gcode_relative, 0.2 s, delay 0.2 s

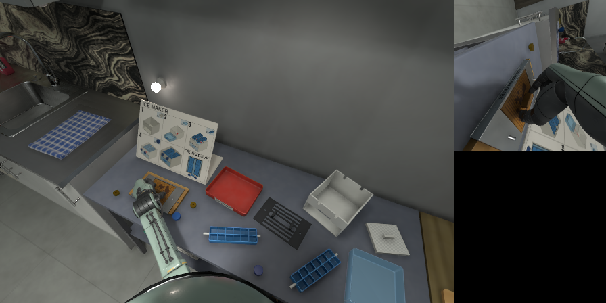R 718 113 39, 48 -46 -75, 69 72 0, 32, tips 20 21 149, 20 92 150, 8 52 90, -13 48 80. Base. Head -18 47. Camera 106 -25 881, 65 -21 -73, -31 -95 0

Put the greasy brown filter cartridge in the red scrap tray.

G91 G1 X0.0 Y0.0 Z0.0 A0.0 B0.0 C0.0 S18.0
M100 (thumb) 0.5 5.1 -0.7
M100 (index) 0.5 -5.2 -0.3
M100 (middle) 0.4 0.0 -1.2
M100 (ring) 0.0 -0.5 -1.3
